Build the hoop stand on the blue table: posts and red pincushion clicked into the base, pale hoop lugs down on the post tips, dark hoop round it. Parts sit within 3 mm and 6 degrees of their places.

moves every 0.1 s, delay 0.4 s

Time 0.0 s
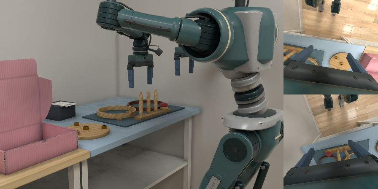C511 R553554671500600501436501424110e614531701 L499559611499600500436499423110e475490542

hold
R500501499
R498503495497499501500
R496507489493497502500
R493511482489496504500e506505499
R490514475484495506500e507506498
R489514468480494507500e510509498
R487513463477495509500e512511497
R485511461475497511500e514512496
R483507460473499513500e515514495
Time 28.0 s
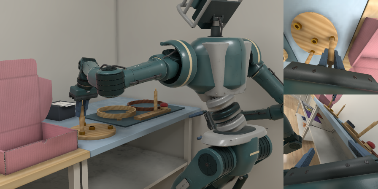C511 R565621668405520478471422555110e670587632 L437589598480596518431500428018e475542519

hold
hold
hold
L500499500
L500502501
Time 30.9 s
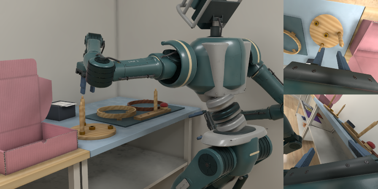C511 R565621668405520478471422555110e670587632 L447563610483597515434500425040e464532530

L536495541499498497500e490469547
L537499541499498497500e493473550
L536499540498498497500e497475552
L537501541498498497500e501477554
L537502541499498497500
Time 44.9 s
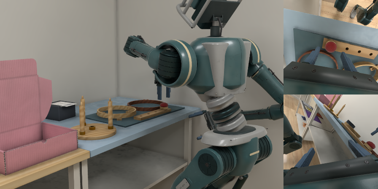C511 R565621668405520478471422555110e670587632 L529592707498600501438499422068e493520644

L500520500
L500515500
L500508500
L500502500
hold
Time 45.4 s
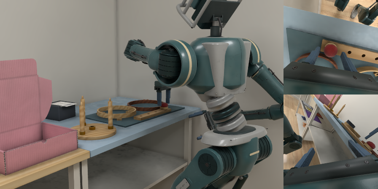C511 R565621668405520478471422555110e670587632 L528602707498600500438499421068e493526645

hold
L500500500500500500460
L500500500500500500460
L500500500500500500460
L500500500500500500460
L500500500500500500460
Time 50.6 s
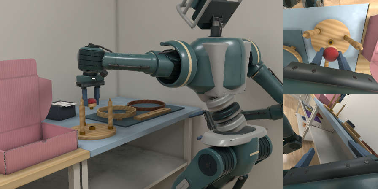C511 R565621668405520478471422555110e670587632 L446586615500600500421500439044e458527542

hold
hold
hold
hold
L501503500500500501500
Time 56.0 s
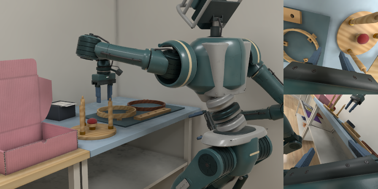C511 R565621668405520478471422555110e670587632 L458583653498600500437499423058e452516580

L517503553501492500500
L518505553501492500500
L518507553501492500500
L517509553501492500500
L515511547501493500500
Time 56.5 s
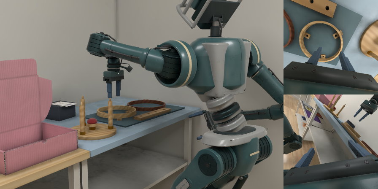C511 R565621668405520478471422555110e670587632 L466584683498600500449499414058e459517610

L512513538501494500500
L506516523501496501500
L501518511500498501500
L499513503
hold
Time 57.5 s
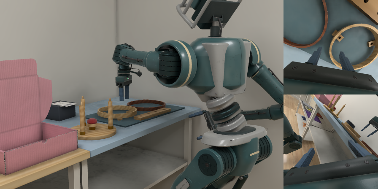C511 R565621668405520478471422555110e670587632 L475594711498600500463500407058e480529637

L508522500
L505524500
L502522501
L501518500
L500510500
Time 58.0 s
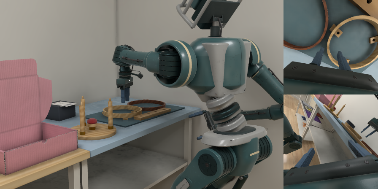C511 R565621668405520478471422555110e670587632 L478599711498600500463500407035e480531638

hold
L499500500
hold
hold
hold
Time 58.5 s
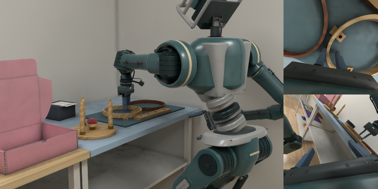C511 R565621668405520478471422555110e670587632 L478607712498600501463500407030e481536638

L500500500499500500470
hold
L501500500500500500500
L500500500
hold
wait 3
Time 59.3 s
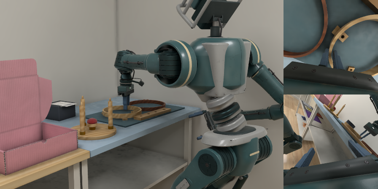C511 R565621668405520478471422555110e670587632 L478607711499600500463499407009e482536639

L500486500
L500470500e497479497
L499456496500503500500
L499452490499506500500
L497452482500508500500
L495456473500509500500
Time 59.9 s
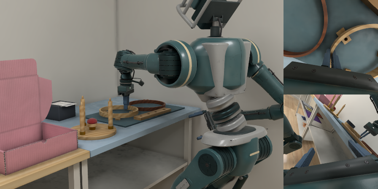C511 R565621668405520478471422555110e670587632 L478603712498600500463500407006e481532638

L493462464499509500500
L492467457499509499500
L492472453499509499500
L492477452499509500500
L491481450499509500500e480485454
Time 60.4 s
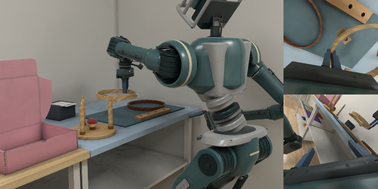C511 R565621668405520478471422555110e670587632 L477579702498600501452500412006e470516626

L491484449499509499500
L491487447499509499500
L490489447499509500500
L490492447499509500500
L490494446499509500500
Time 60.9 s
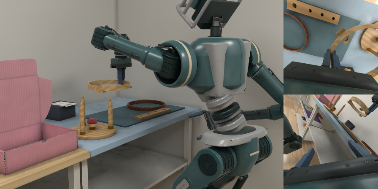C511 R565621668405520478471422555110e670587632 L473566677499600501438500422006e458508601

L490497446499509500500
L490500447499509500500e499510449
L492504455499507500500
L494508464499506500500
L496513478499504500500
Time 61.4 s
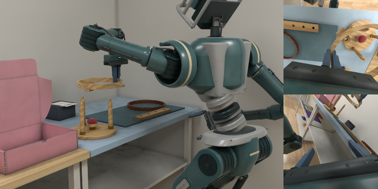C511 R565621668405520478471422555110e670587632 L469562649500600501426501433006e453511572

L497516489499502500500
L499512497
hold
L500500500
hold
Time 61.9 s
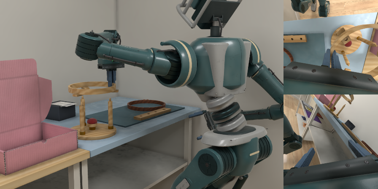C511 R565621668405520478471422555110e670587632 L466566630500600501419501442006e454517556

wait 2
L500502499499501501500
L500504499
L500506500499501501500
L500506500
L500506500
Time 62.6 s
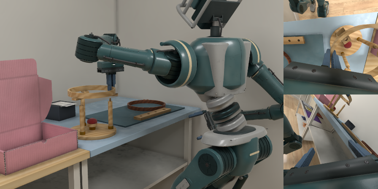C511 R565621668405520478471422555110e670587632 L466568630500600500418500442006e454517556

L500506500
L500507500
L500507500
L499509499
L500510499
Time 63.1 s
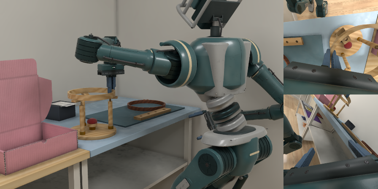C511 R565621668405520478471422555110e670587632 L466571630499600499418499443006e454518556

hold
hold
hold
hold
L500498500
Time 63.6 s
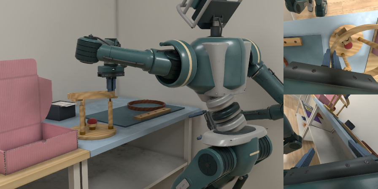C511 R565621668405520478471422555110e670587632 L466573629497600499417497444006e453519557

L500493500
L500490500
L500489500
L500489500
L500489500
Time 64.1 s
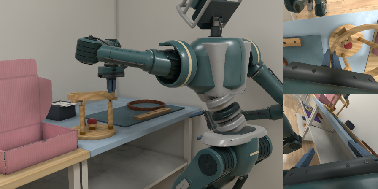C511 R565621668405520478471422555110e670587632 L466573629499600499418499443006e454519556

L500493501
hold
L500500500
hold
hold
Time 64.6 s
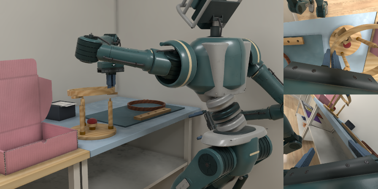C511 R565621668405520478471422555110e670587632 L466567629499600500418499443006e454518556

hold
L500502500505501503500
L501505500509501505500
L501506499507500504500
L500506500
L499506501
L500507500
L500507500
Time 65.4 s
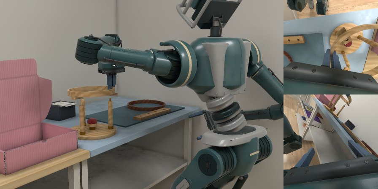C511 R565621668405520478471422555110e670587632 L466569629495600508417500444006e455520552

L500507500
L500507500501500500500
L500507501
hold
hold
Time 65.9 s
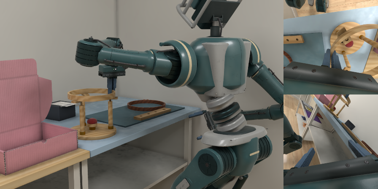C511 R565621668405520478471422555110e670587632 L466572629494600507417499444006e454521552

hold
L500500501500500500524
hold
hold
hold
hold
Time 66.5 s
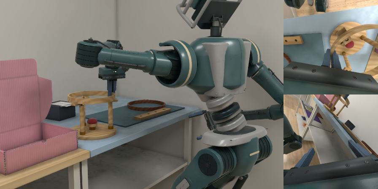C511 R565621668405520478471422555110e670587632 L466574629494599508417499444006e454522552

hold
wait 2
L500486500e501493498
L501473501500499500500e501490500
L504474506500497500500e500488508
L507484514500495499500e498488517
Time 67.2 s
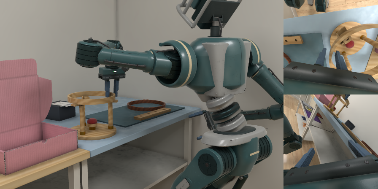C511 R565621668405520478471422555110e670587632 L466574630494599508417499444030e454522552

L513494526499491499500e496484531
L520502537499488499500e496482545
L524508545499485498500e499482554
L524511547500484498500
L524512548500484499500
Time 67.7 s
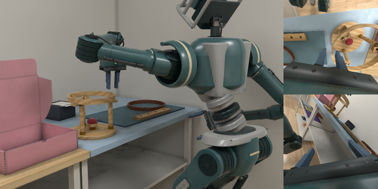C511 R565621668405520478471422555110e670587632 L468565634494599508420500439030e454515559

L526513549500484499500
L526514548500484498500
L525515547500484498500e517499553
L525515548500483498500
L524516548500483499500
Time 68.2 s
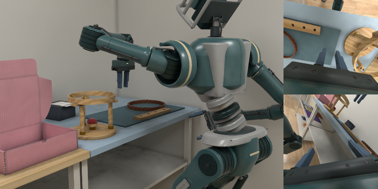C511 R565621668405520478471422555110e670587632 L480569658494600504440500420030e455508590

L524517548500484499500
L524518547500484499500
L524519547500484498500
L523520546500484498500
L520520540501485499500
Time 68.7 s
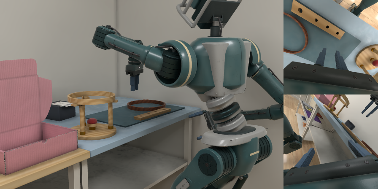C511 R565621668405520478471422555110e670587632 L493577684496600502467500406030e466511618

L517520533501487499500
L510520521501492500500
L503520510500496500500
L500513503
L499505501
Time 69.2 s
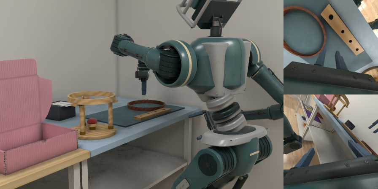C511 R565621668405520478471422555110e670587632 L504588707498600500495500400030e483521639

hold
hold
hold
L499510500
L499519499
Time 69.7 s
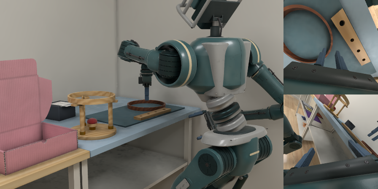C511 R565621668405520478471422555110e670587632 L506594711498600500501500400030e486525641

L499523499499500499500
L500521500
L500518500
L500514500
L500507500
hold
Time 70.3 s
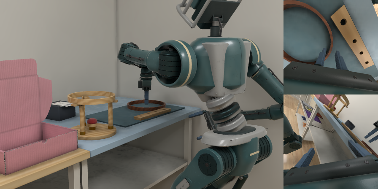C511 R565621668405520478471422555110e670587632 L505601711499600499501499400030e486530642

L500500500
hold
L500500500500500500470
hold
hold
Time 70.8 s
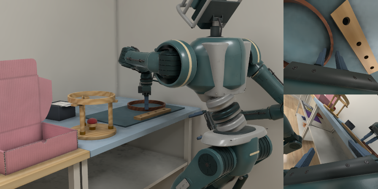C511 R565621668405520478471422555110e670587632 L505606711499600499501499400030e487532642

hold
hold
hold
hold
hold
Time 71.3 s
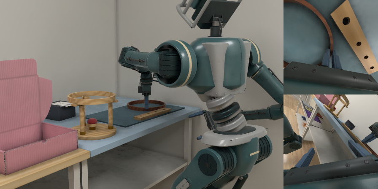C511 R565621668405520478471422555110e670587632 L505606711499600499501499400007e487532642

L500485500500497500500e500488500
L499470498500494500500
L497461494500489500500
L495460487500484500500
L492460481500482500500
L490463475500482499500
L488468471499481499500
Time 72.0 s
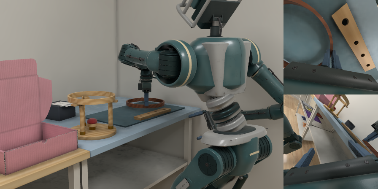C511 R565621668405520478471422555110e670587632 L505598710499600499507499400007e485525640

L487472468499481499500
L486475465499482500500
L485477463499482500500e481477466
L485480463499481500500
L485481462500481500500
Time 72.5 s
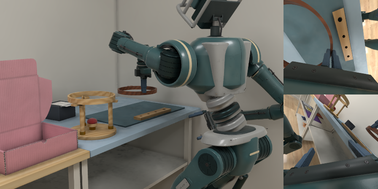C511 R565621668405520478471422555110e670587632 L501579698500600499540499408007e474511628

L485483461500482499500
L484484461499482499500
L483485460499481500500
L484487461499482500500
L484488460499482500500e491494457
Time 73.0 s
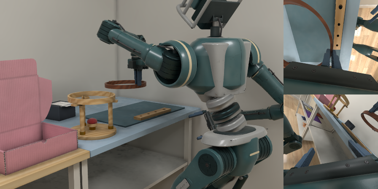C511 R565621668405520478471422555110e670587632 L494568678501600500568499427007e464501608

L483489459499481500500e493495455
L483490459499481500500
L483491459499482500500
L483492459500482500500
L483493459499482500500
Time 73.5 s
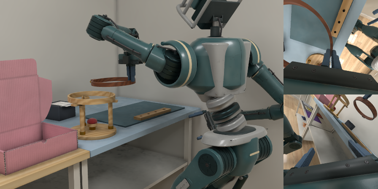C511 R565621668405520478471422555110e670587632 L486561656502600499589498455007e459498585

L483495458499482500500
L483497459499482500500
L485500465499484500500
L488504473499487500500
L492510483499492501500
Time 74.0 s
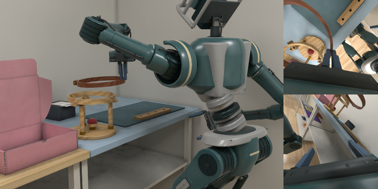C511 R565621668405520478471422555110e670587632 L478556634503600500599497488007e457505559

L496515491499496501500e501508490
L498511497
hold
L500500500
hold
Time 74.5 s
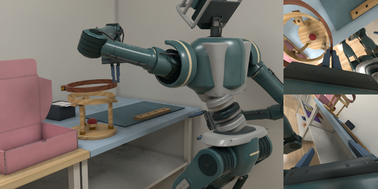C511 R565621668405520478471422555110e670587632 L472559619503600500599497511007e458514546

hold
L500500497501502501500
L499501494501505501500
L499501493500507501500
L500500494500506501500
L501500496
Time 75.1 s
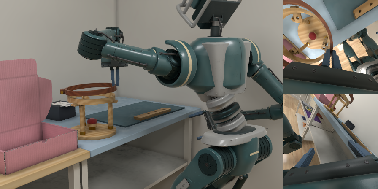C511 R565621668405520478471422555110e670587632 L472561619503600500599497510007e459515545

L500500498500501501500
hold
hold
L500502501500500500500
L500505502
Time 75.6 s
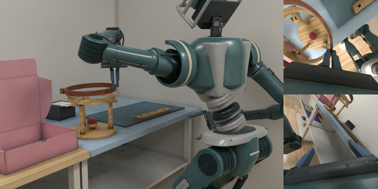C511 R565621668405520478471422555110e670587632 L472561616502600501600498502007e459517543

L500506502
L500506500500500500500
L501506500
L501505500
L501502500
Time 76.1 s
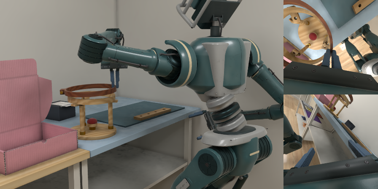C511 R565621668405520478471422555110e670587632 L472563617502600501600498502007e459517543

L501500500
L501500500
hold
hold
hold
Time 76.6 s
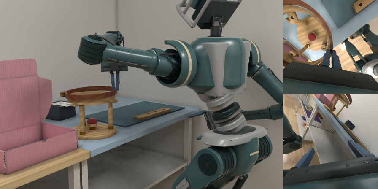C511 R565621668405520478471422555110e670587632 L472565616502600501600498502007e459518543

hold
L501500499
L501502499
L500503499
L499504500
L500504500
L500502500
hold
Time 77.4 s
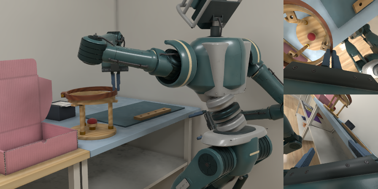C511 R565621668405520478471422555110e670587632 L473566616502600501600498502007e459518543

hold
L500502500
L500504500
L500505500
L500505500
hold
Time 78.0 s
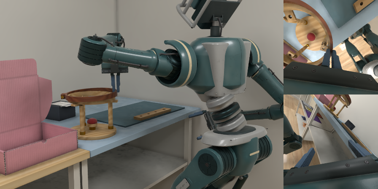C511 R565621668405520478471422555110e670587632 L473567616502600501600498502007e459519543

L500501500
hold
hold
L500500500500500500523
hold
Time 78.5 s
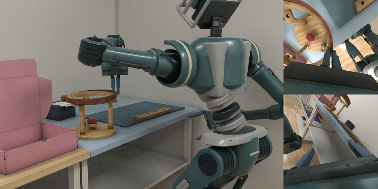C511 R565621668405520478471422555110e670587632 L473569616502600501600498502007e459519542

hold
hold
hold
hold
hold
hold
